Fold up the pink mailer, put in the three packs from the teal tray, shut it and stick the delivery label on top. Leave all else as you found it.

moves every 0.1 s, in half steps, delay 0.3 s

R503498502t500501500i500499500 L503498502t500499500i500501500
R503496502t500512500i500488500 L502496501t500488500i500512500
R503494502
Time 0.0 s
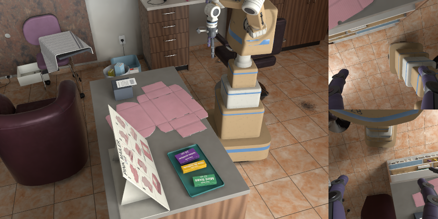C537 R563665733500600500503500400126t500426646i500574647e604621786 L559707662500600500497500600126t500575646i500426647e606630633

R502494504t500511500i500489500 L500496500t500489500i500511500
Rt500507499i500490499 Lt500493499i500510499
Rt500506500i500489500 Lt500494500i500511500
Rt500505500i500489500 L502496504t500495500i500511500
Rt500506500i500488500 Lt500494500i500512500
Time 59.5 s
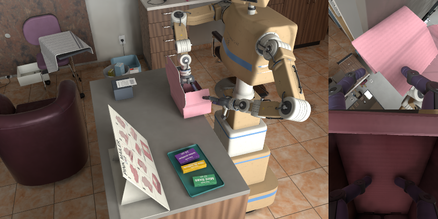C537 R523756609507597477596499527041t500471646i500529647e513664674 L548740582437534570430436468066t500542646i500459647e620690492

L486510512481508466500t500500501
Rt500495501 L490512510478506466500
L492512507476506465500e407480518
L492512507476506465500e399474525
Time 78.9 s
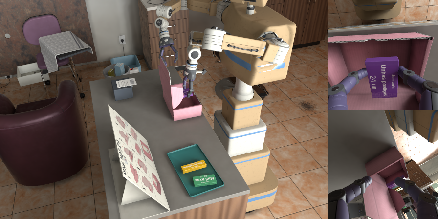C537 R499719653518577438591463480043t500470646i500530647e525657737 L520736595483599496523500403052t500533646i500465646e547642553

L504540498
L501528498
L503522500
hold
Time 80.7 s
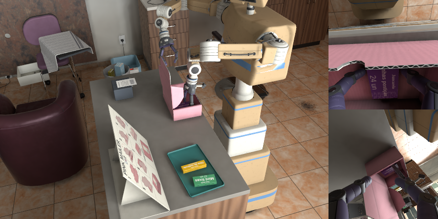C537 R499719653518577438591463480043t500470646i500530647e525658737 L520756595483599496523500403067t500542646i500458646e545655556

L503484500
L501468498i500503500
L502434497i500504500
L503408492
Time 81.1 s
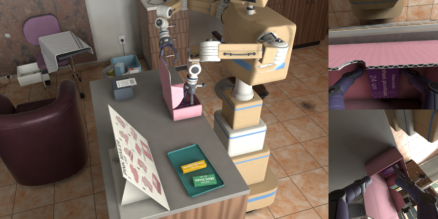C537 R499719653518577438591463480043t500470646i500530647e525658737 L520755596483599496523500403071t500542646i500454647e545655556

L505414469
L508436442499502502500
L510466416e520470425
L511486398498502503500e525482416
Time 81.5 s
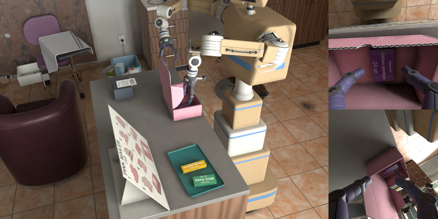C537 R499719653518577438591463480043t500470646i500530647e525658737 L520741595483598497523501403068t500542646i500457647e546647553

L512498390498502503500e532490407
L512500390498502503500e537498410
L513500392500502503500e545500409
L513500392499502504500
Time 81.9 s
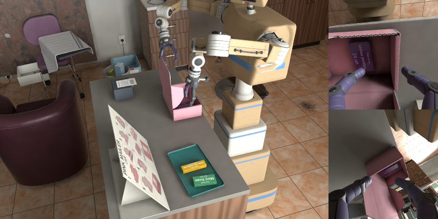C537 R499719653518577438591463480043t500470646i500530647e524657737 L521735576480598496522500402068t500542646i500458647e551640538

L512500390499502504500
L511500391498502503500
L511500394498504503500
L511502394499504504500
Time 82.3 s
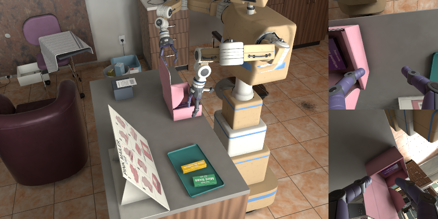C537 R499719653518577438591463480043t500470646i500530647e525657737 L523736553478597496520500402068t500542646i500458647e560639519

L513502392499502504500e576526434
L511502391499502504500
L511502394499502504500
L510502393496502505500e566532462
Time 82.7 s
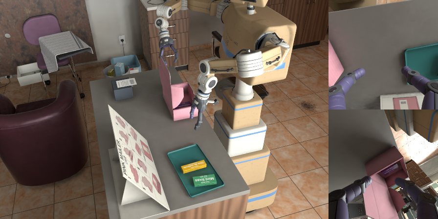C537 R499719653518577438591463480043t500470646i500530647e525657737 L525736531475597496517501402068t500542646i500458647e575642502

L511502394496502505500
L513504392496502505500
L510502396498502506500
L509502394499502504500
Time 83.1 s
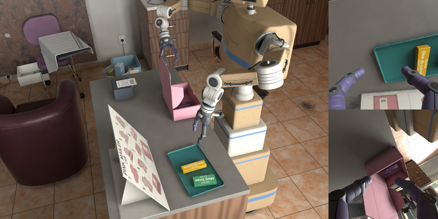C537 R499718653518577438591463480043t500470646i500530647e525657737 L526737508472596496516501401068t500542646i500458647e590648492

L510502393499504504500
L511500394496504505500
L511500394496502505500
L510502403496502505500
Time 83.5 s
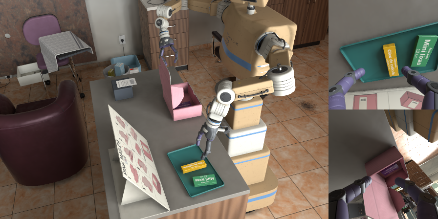C537 R499719652518577438591463480043t500470646i500530647e525657737 L528738486469595497514501401068t500542646i500458647e600652488

L506500438
hold
hold
hold
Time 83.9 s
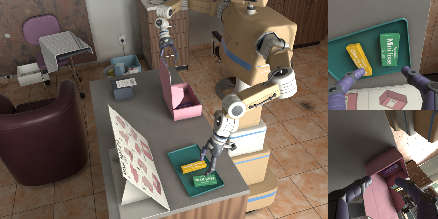C537 R499719652518577438591463480043t500470646i500530647e525657737 L530739464466594497511501401068t500542646i500458647e602655487

hold
hold
L500496503
hold
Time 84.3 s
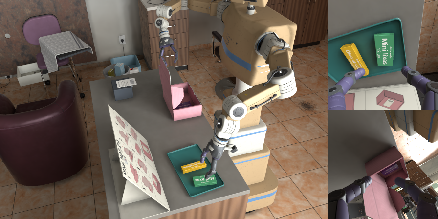C537 R499719652518577438591463480043t500470646i500530647e525657737 L530739463466594496511500401068t500542646i500458647e602655487

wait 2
L489530502t500497500i500504499
L478562499t500489499i500516498
L477566498t500496500i500506499
L483548500t500487498i500518497
L489536502t500504501i500494501
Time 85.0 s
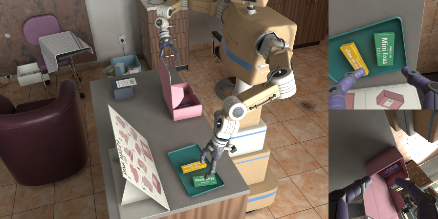C537 R499718652518577438591463480043t500470646i500530647e525657737 L529741463466594496512500401067t500542646i500458647e600656488

L492528501
L496514502t500508501
hold
hold
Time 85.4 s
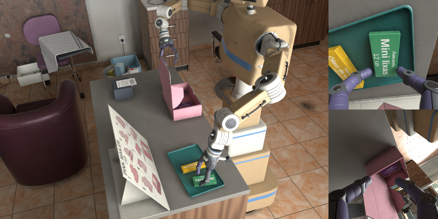C537 R499719652518577438591463480043t500470646i500530647e525657737 L524754463467594496511500401043t500531645i500472645e592662490

L502500501i500495501
hold
Lt500495500i500503501
Li500504500
Li500505500
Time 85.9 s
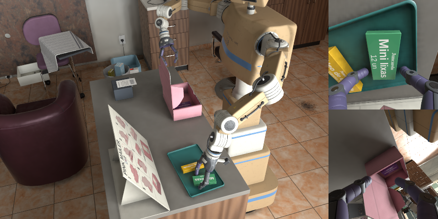C537 R499719652518577438591463480043t500470646i500530647e525657737 L524755462466594496512500401058t500539646i500464646e591663491

Lt500495500i500505500
Lt500495500
Li500505500
Lt500495500
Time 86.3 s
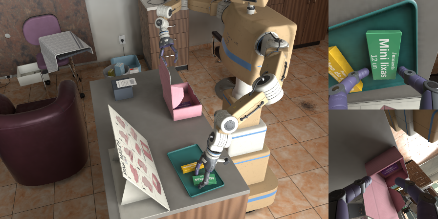C537 R499719653518577438591463480043t500470646i500530647e524657737 L523755462466594496512500401052t500535646i500466646e591663491

Lt500495500i500505500
Lt500495500
Lt500495500i500499500
Lt500496499i500506499
Lt500491498i500514497
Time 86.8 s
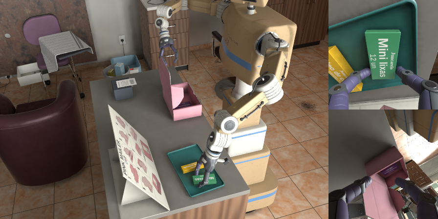C537 R499719653518577438591463480043t500470646i500530647e524657737 L523755462466594496512500401043t500530646i500470646e591663491

Lt500487496i500521494
L503500502
Lt500486496i500520495
L504500501
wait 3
L503500500
L504496501
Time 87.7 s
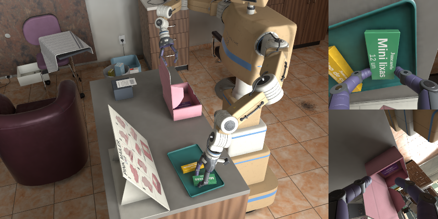C537 R499719653518577438591463480043t500470646i500530647e525657737 L523755462466594496512500401039t500527646i500472646e591663491

L503478502
L503458510
L505450541500498500500
L507456575
L510468597503498500500
L507474608503498500500
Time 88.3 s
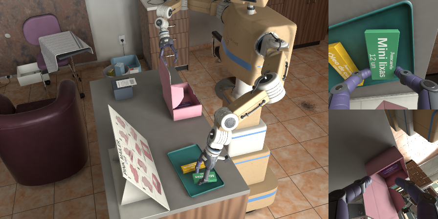C537 R499719652518577438591463480043t500470646i500530647e525657737 L524750463466594496512500401039t500527646i500472646e592661490

L506478609e506486499
L508480610503498500500e496484502
L508478613503498500500
L507478612503498500500
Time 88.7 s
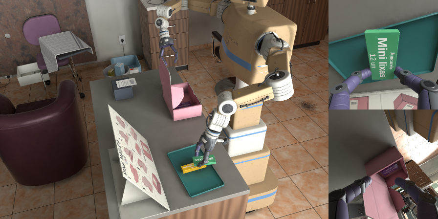C537 R499719652518577438591463480043t500470646i500530647e525657737 L525744483466594496514500401039t500527646i500472646e600658488

L505478611501498498500
L505482611501498498500
L503482610503498500500e434480528
L502482608503496500500
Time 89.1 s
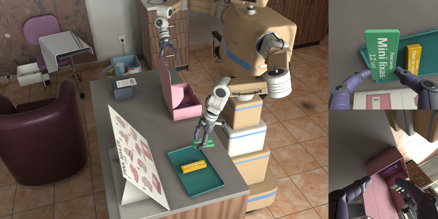C537 R499719652518577438591463480043t500470646i500530647e525658737 L526740506466594496515501401039t500527646i500472646e598655488

L500482607
L501484610501498498500
L496484609500498500500
L495484608500496500500
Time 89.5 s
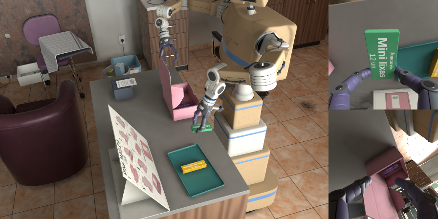C537 R499719653518577438591463480043t500470646i500530647e525657737 L526737529466594495518502402039t500527646i500472646e585651494

L492486608e418474591
L487488608501498498500e427462605
L481492606501498498500e437470608
L477494602501496498500e448488604
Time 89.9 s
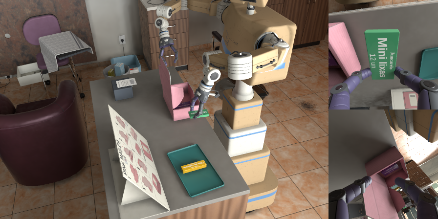C537 R499719653518577438591463480043t500470646i500530647e525657737 L525734552466594494520501402039t500527646i500472646e567647508

L467496602
L457498595500498500500
L445496588499498502500
L442494579499498502500
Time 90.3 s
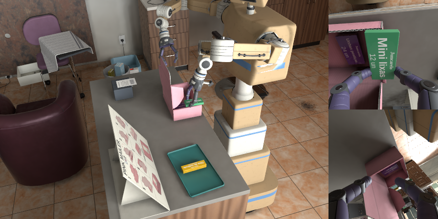C537 R499719653518577438591463480043t500470646i500530647e525657737 L520733574467594494522501402039t500527646i500472646e553641530

L461494549
hold
hold
L504498495
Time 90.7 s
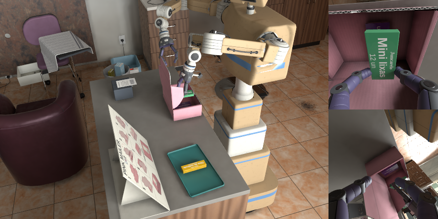C537 R499719653518577438591463480043t500470646i500530647e525657737 L509733592468594492524500403039t500527646i500472646e547643551

hold
hold
L502498497
hold
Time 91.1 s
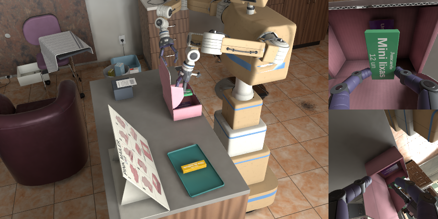C537 R499719653518577438591463480043t500470646i500530647e524657737 L508733593467594493523501403039t500527646i500472646e547644553

L504498495
hold
hold
hold
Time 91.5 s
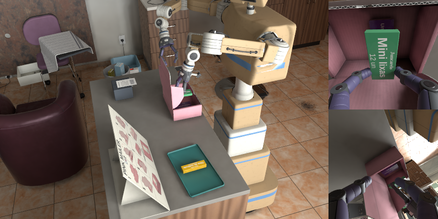C537 R499719653518577438591463480043t500470646i500530647e525657737 L508733593467594493523501403039t500527646i500472646e547644553

L504538498
L504576498e489550514
L502580497
L501562498499500502500
L504546498
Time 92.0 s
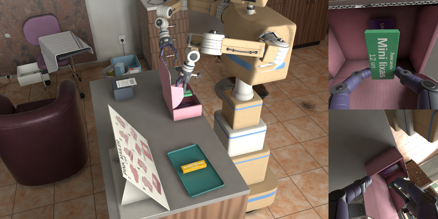C537 R499719653518577438591463480043t500470646i500530647e525657737 L508736592467594493523501403039t500527646i500472646e546646553

L504530498
L504514498
hold
hold
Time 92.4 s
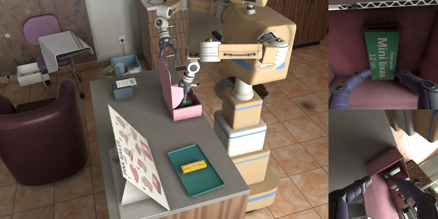C537 R499719653518577438591463480043t500470646i500530647e525657737 L508751592467594492523500403039t500527646i500472646e545655555

Lt500490498i500515496
Lt500497499i500505499
Lt500501500i500499500
Lt500503500i500497500
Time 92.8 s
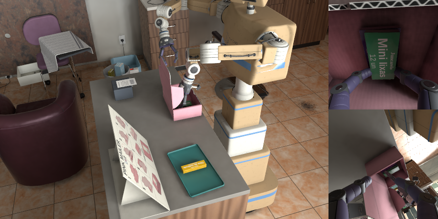C537 R499719653518577438591463480043t500470646i500530647e524657737 L508752592466594492523500403039t500528646i500472646e545657555

Lt500504500i500495501
Lt500506500i500492501
Lt500506500i500491501
Lt500503500i500490501
Li500490501
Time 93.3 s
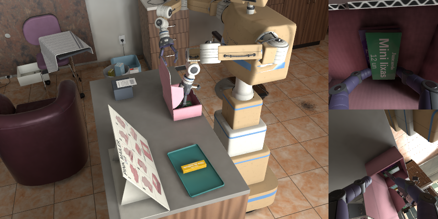C537 R499719653518577438591463480043t500470646i500530647e524657737 L508752592467594492523500403044t500532646i500471645e545657555

Li500492501
Li500501500
Li500504500
L503494500
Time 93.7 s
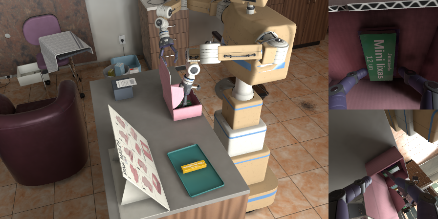C537 R499719653518577438591463480043t500470646i500530647e525657737 L508753592467594492523500403058t500536646i500462646e545657555

L503482500
L501466498
L502436497
L507412490
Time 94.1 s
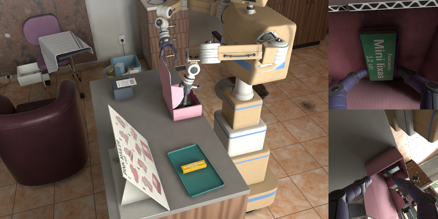C537 R499719653518577438591463480043t500470646i500530647e525657737 L508752592467594492523500403055t500536646i500464647e545657555

L523428462501498498500e513446460
L538458431
L543480408501496496500
L539492397501496496500
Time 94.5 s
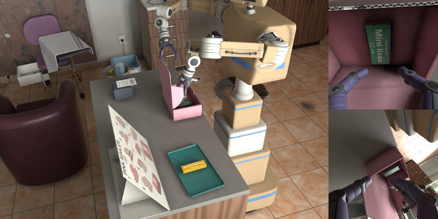C537 R499719653518577438591463480043t500470646i500530647e525657737 L509739591466594492523500403055t500536646i500465647e546649553

L533498392501496496500
L529498394501498496500e543494408
L523498395502498494500
L520500393500498493500
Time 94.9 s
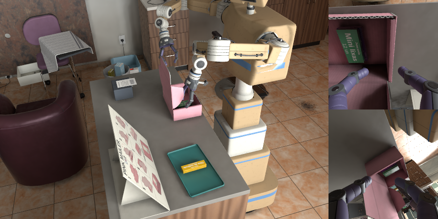C537 R499719653518577438591463480043t500470646i500530647e524657737 L517735572468595492526501403055t500536646i500465647e550643535

L515500392
L514500394501498496500
L511500391502498494500
L508502392502498494500e559508447
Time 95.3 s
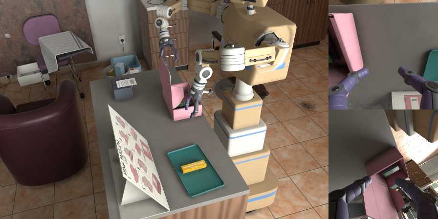C537 R499719653518577438591463480043t500470646i500530647e525658737 L520735550472596493527501404055t500536646i500465647e561643516

L507502393501498496500e553506459
L506502395501498496500e547506467
L504502394499498494500
L503502395499500494500
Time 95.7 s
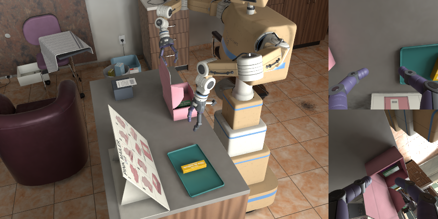C537 R499718653518577438591463480043t500470646i500530647e525657737 L522736527476597494528501404055t500536646i500465647e575645501

L505504396501500496500
L503502395501498496500
L502502397499498494500
L501502401
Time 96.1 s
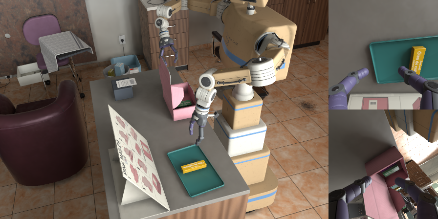C537 R499719653518577438591463480043t500470646i500530647e525657737 L523737505480598495529501404055t500536646i500465647e584647495

L501500438498498499500
L502498477
hold
hold
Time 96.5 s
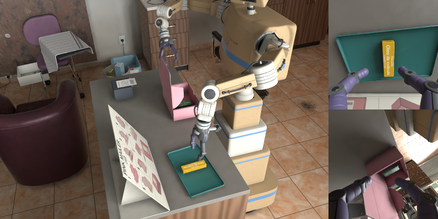C537 R499719652518577438591463480043t500470646i500530647e525657737 L523738484483598496530501404055t500536646i500465647e585649494

hold
hold
L502496504
L501496506
